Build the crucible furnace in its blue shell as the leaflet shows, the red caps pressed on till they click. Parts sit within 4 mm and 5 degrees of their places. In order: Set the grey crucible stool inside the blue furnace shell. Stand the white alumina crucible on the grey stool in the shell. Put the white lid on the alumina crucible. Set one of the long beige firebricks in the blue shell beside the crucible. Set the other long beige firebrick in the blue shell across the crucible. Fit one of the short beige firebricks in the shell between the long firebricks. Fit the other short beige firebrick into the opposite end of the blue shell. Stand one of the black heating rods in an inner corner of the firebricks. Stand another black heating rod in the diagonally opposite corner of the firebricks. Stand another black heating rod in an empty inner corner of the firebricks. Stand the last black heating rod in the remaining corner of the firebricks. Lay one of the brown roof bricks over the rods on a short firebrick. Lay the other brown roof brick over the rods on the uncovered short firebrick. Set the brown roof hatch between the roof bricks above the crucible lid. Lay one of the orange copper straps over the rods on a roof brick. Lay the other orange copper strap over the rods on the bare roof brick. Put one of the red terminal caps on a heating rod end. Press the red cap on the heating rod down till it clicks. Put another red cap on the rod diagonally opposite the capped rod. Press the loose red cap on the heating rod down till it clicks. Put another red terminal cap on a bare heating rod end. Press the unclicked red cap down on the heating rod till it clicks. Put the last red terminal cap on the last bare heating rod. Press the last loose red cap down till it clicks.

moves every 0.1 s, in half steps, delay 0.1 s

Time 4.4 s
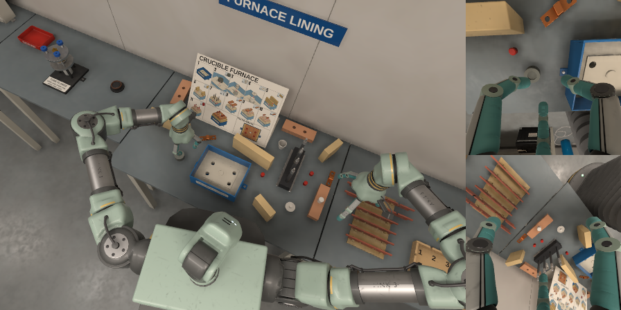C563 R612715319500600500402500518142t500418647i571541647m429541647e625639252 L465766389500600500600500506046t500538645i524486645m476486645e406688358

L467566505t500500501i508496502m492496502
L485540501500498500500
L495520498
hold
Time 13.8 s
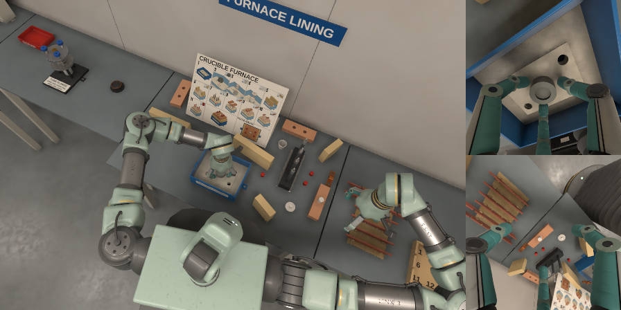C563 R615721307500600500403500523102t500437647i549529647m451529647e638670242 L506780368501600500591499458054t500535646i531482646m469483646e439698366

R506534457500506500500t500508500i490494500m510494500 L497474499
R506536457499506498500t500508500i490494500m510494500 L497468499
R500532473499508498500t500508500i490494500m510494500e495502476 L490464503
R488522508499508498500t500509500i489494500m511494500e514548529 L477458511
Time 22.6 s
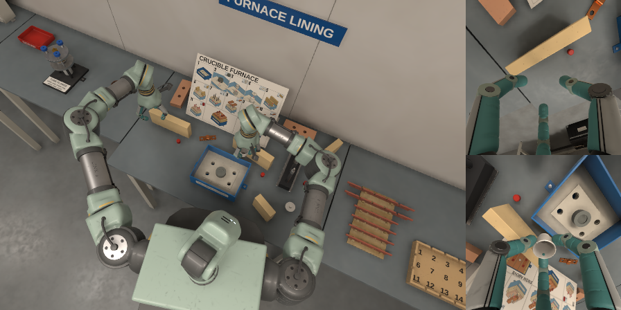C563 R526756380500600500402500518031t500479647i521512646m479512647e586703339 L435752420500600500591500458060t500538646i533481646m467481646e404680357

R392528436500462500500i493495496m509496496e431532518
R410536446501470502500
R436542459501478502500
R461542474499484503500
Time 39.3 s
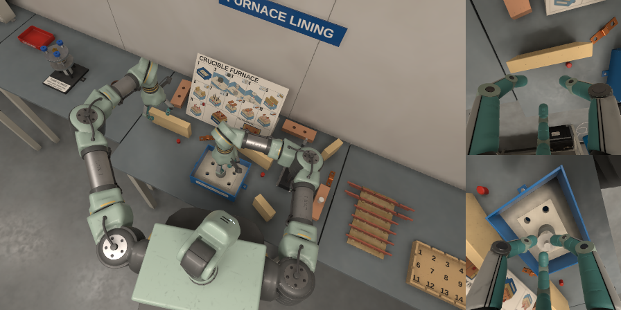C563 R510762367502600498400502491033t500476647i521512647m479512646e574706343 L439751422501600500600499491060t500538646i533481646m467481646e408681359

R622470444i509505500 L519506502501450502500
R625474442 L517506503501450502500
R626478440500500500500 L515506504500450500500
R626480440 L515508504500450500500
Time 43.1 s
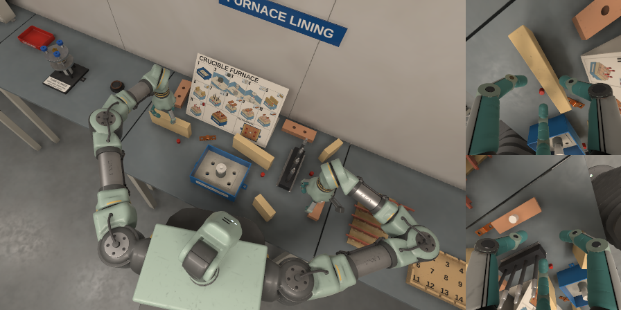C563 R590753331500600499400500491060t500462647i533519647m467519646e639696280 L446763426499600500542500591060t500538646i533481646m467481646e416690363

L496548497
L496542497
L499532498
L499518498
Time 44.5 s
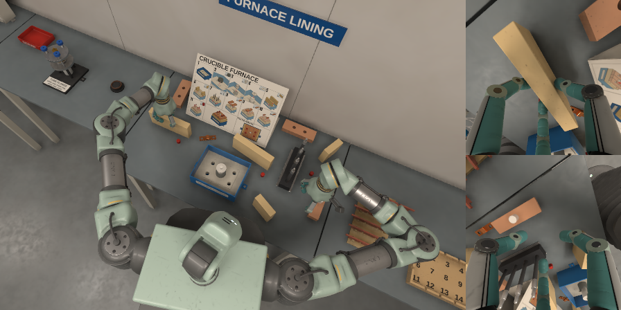C563 R590753331500600499400500491060t500462647i533519647m467519646e639696280 L446772426501600500542499591040t500529647i524486647m477486647e417696363

Lt500486497i493505499m505506500
Lt500484495i492507498m506508499
Lt500483494i492510497m506510498
Lt500482492i493512496m507512496
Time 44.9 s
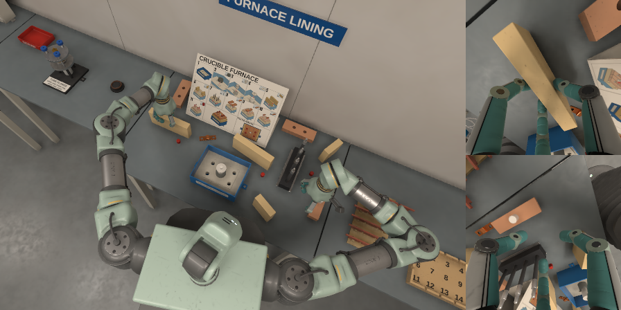C563 R590753331500600499400500491060t500462647i533519647m467519646e639696280 L446772426501600501542499591036t500526648i521485648m478485648e417696363

Lt500481490i494514494m507514494
hold
hold
hold
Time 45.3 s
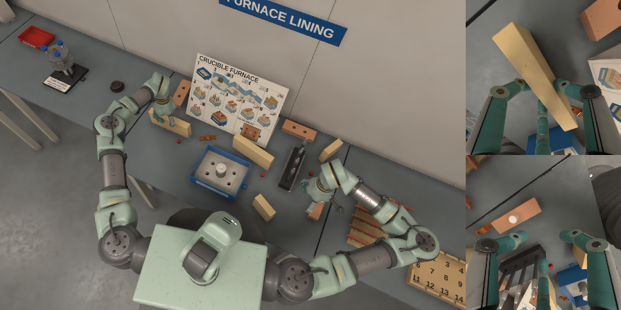C563 R590753331500600499400500491060t500462647i533519647m467519646e639696280 L445772426501600500542499591035t500527647i521486647m479487647e417696363

hold
L498478496
L502456495
L513426489
R498496496 L527402478
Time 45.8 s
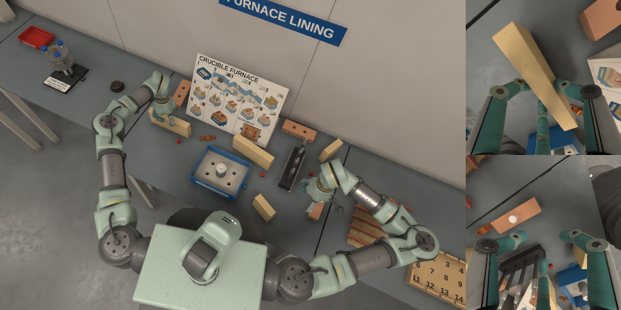C563 R590753331500600499400500491060t500462647i533519647m467519646e639696280 L446770426501600500542500591035t500527647i521487647m479487647e417695363

L554398459
L575406444
L595426430
L608446424
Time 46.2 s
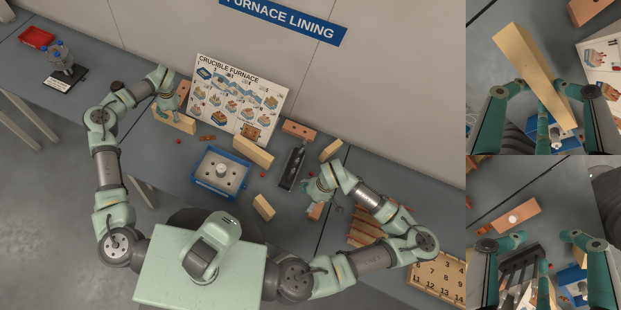C563 R590752331500600499400500491060t500462647i533519647m467519646e639696280 L454755420500600501542499591035t500527647i521487647m479487647e414686362

L614462419
L616474418
L617482415
L617488415
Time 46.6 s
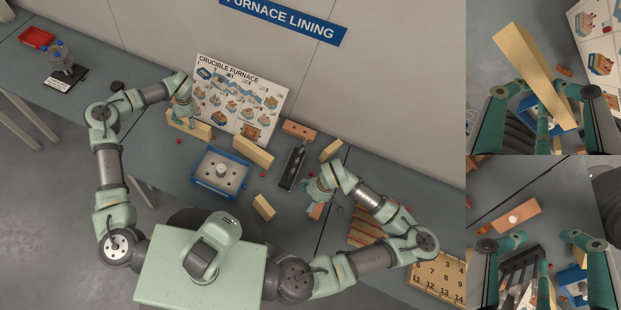C563 R590753331500600499400500491060t500462647i533519647m467519646e639696280 L472750408500600501542499591035t500527647i521487647m479487647e417681362

L617490415
L615492416
L615494416
L612494418
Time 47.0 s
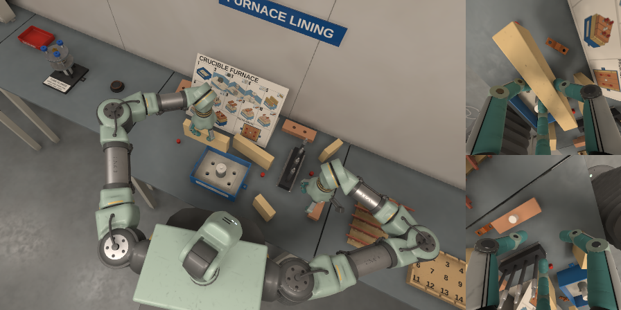C563 R590753331500600499400500491060t500462647i533519647m467519646e639696280 L491749395500600501542499591035t500527647i521487647m479487647e426680364

L600496426
L583500438
L564504452
L545506465
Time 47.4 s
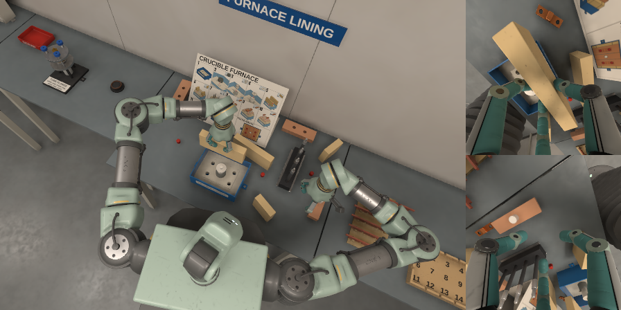C563 R590753331500600499400500491060t500462647i533519647m467519646e639696280 L507749384500600500542499591035t500527647i521487647m479487647e438680366

L525504479
hold
L502496495500502500500
hold
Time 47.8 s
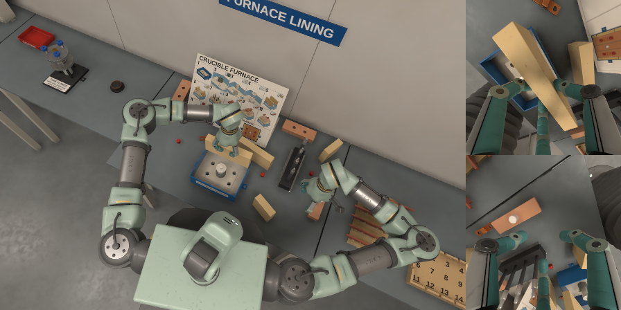C563 R590753331500600499400500491060t500462647i533519647m467519646e638696280 L512751381500600500542500591035t500527647i521487647m479487647e443681366

hold
hold
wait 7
L495500498502500504500
L493506499503500505500
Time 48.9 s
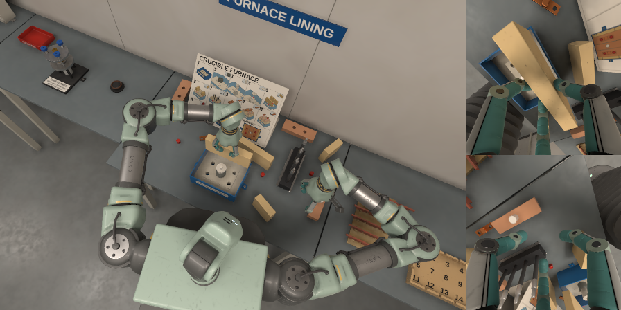C563 R590753331500600499400500491060t500462647i533519647m467519646e638696280 L512750380500600500542500591035t500527647i521487647m479487647e443681366

L493510499503500507500
L496512500
L499512498
L501512497
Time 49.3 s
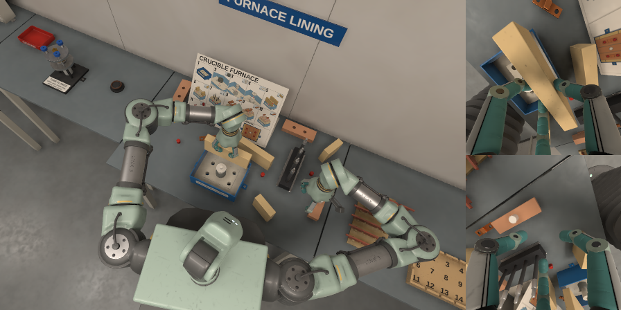C563 R590753331500600499400500491060t500462647i533519647m467519646e638696280 L511753381497600502542500591035t500527647i521487647m479487647e445681366

L504510494
L505506493
L504506494
L501506497499498498500
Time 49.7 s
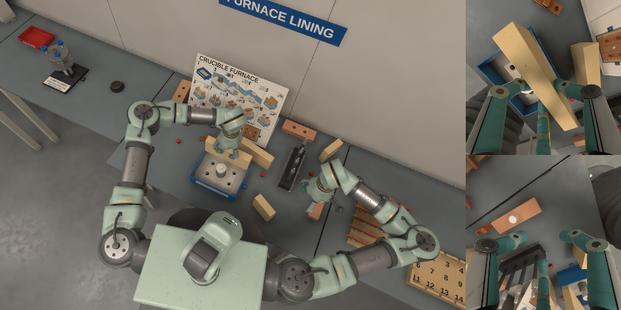C563 R590753331500600499400500491060t500462647i533519647m467519646e638696280 L512755380497600502543500591035t500527647i521487647m479487647e446683366

L496506500498498496500
L494508501497500495500
L492510502499500494500
L492516502501500493500
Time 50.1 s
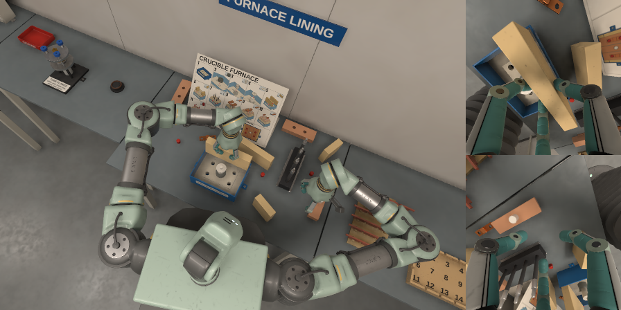C563 R590753331500600499400500491060t500462647i533519647m467519646e638696280 L512757380498600500542500591035t500527647i521487647m479487647e445684366

L493524503501500493500
L495530504502500495500
L496528502
L498526501
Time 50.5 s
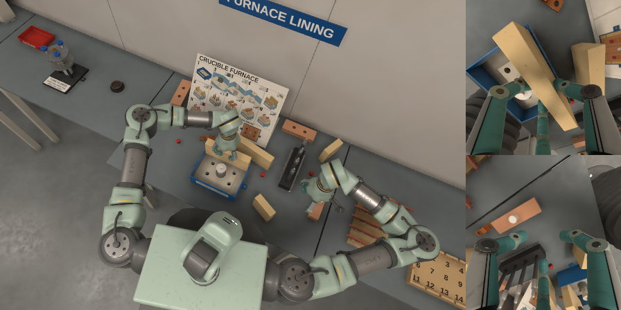C563 R590753331500600499400500491060t500462647i533519647m467519646e638696280 L511761381501600501542499591035t500527647i521487647m479487647e443688367

L497520499502500499500
L499518498
hold
hold
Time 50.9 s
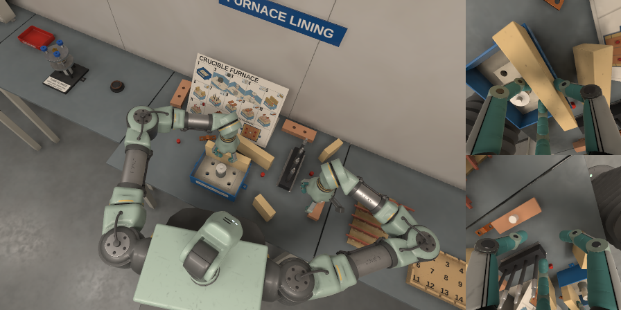C563 R590753331500600499400500491060t500462647i533519647m467519646e638696280 L511766381502600501542498591035t500527647i521487647m479487647e443691367

L497498499
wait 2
L497498499t500499500i500501500m500501500
L497494499t500499500i499500500m501500500
L496480497t500501500i501499500m499499500
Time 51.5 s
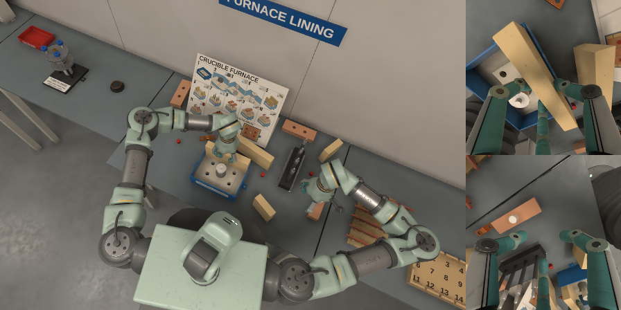C563 R590753331500600499400500491060t500462647i533519647m467519646e638696280 L511766382502600501542498591036t500527647i521486647m479486647e443692367

L499462498t500502500i503499500m497499500
L509438500500502500500t500503499i504499500m496499500
L523424507500506500500t500507499i508497499m491496499
L553430519500510500500t500508499i510496499m489495499
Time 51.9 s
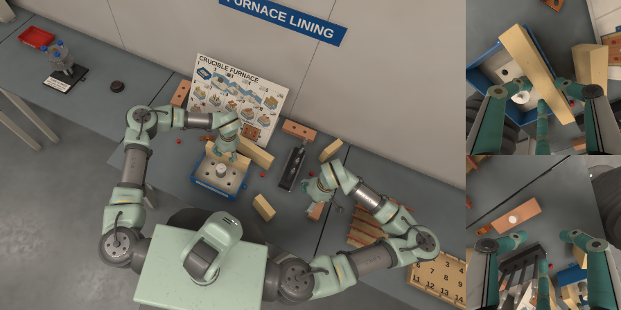C563 R590753331500600499400500491060t500462647i533519647m467519646e638696280 L512762382502600501542498591042t500530647i524484647m476484647e443689367

L582448527498516501500m492497500
L604474537499520503500i505498500m496499500
L612496540499522503500
L601520536499520503500
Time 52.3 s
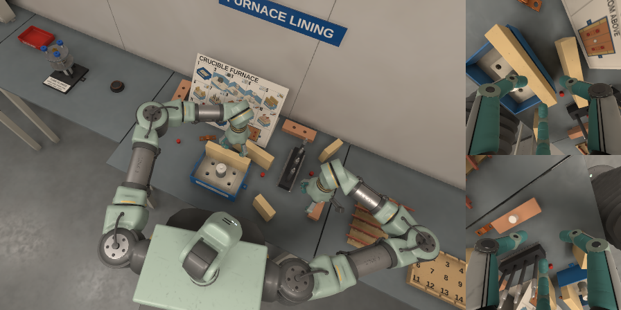C563 R590752331500600499400500491060t500462647i533519647m467519646e638696280 L523753386501600501549499587060t500538646i533481646m467481647e455683366

L583540529500518500500
L553548519
L529546510502508499500
L511532504
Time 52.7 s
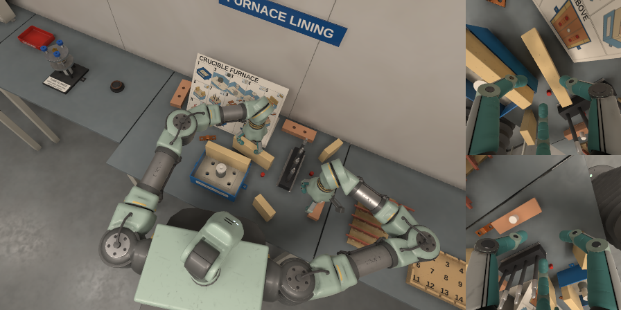C563 R591753331500600499400500491060t500462647i533519647m467519646e638696280 L537758391500600500557501582060t500538646i533481646m467481647e474688362

L502516499
hold
hold
hold
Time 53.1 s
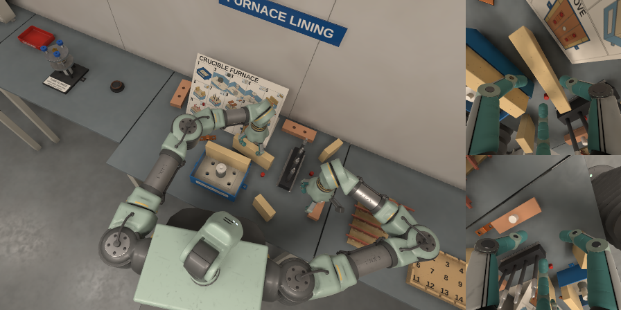C563 R590752331500600499400500491060t500462647i533519647m467519646e638696280 L539762392500600500559500581060t500538646i533481646m467481647e476691361

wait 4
L495512498500502500500
L493526499
L493542499
L496544500
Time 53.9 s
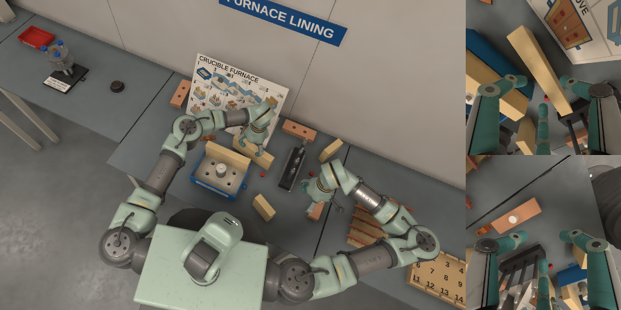C563 R590753331500600499400500491060t500462647i533519647m467519646e638696280 L539765392500600500559500581060t500538646i533481646m467481647e476692361

L497540499
L498532496
L496518497
hold
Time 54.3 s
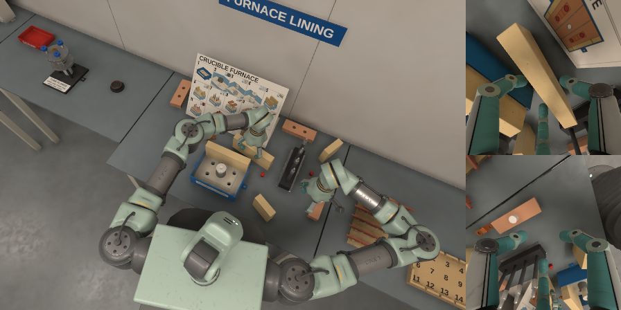C563 R590753331500600499400500491060t500462647i533519647m467519646e638696280 L539771392500600500559500580060t500538646i533481646m467481647e477696360

L496500497
hold
hold
Lt500486500i488507500m511507500
hold
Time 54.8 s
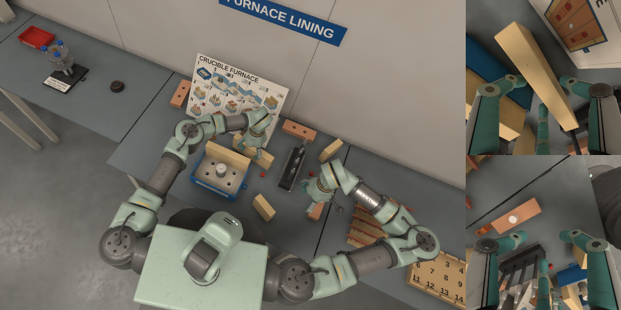C563 R590753331500600499400500491060t500462647i533519647m467519646e638696280 L539772392500600500559500580059t500538646i533481646m467481647e477697360

Lt500489500i490506500m510506500
Lt500493500
Lt500490499i495504500m507504499
Lt500487497i493506499m508506498
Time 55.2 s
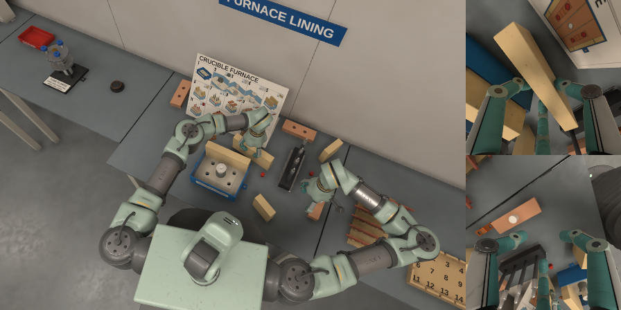C563 R590753331500600499400500491060t500462647i533519647m467519646e638696280 L539772392500600500559500580039t500528648i523486647m477486647e477697360

Lt500485495i492508498m509508496
Lt500484493i491510497m508510495
Lt500482491i492512495m507512494
Lt500481490i493513494m506513494
hold
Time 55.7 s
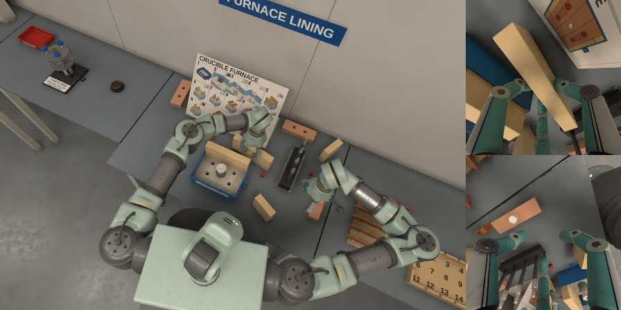C563 R590753331500600499400500491060t500462647i533519647m467519646e638696280 L539772392500600500559500580034t500526647i520486647m480486646e477697360

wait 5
L497494499
hold
hold
hold
L496476497
